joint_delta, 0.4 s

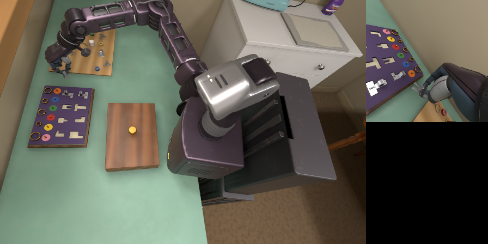R joints 109 61 -112 95 98 -47 0, 548 -246 877, 0 -1 -100, 85 53 0, 1, tips 13 29 104, 13 49 105, 6 37 59, -8 35 52, -18 34 47. Torso joints 525. Base. Camera 195 201 1490, -16 -47 -87, -97 -9 23

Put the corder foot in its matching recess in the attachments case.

R444441567434706425130499t500502499i500498499m500500500r500500500l500499500 T498 B500500500
